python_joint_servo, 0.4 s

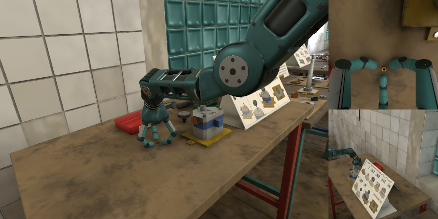R joints -9 32 53 -26 -53 -138, 609 45 -2, 0 0 -100, -92 39 -1, 32, tips 0 -24 136, 21 12 136, -22 12 136. Torso joints 781. Base. Camera 70 353 346, 79 -51 -34, -56 -82 -8
arm.servo_j([-0.158, 0.557, 0.932, -0.449, -0.918, -2.412])
arm.gripper.move(0.032)
arm.move_thumb(0.000, -0.024, 0.136)
arm.move_index(0.021, 0.012, 0.136)
arm.move_middle(-0.022, 0.012, 0.136)
torso.move(0.781)
base.move(0.000, 0.000, 0.000)

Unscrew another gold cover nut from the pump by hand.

arm.servo_j([-0.158, 0.561, 0.921, -0.452, -0.910, -2.406])
arm.move_index(0.022, 0.012, 0.137)
arm.move_middle(-0.021, 0.012, 0.136)
torso.move(0.807)
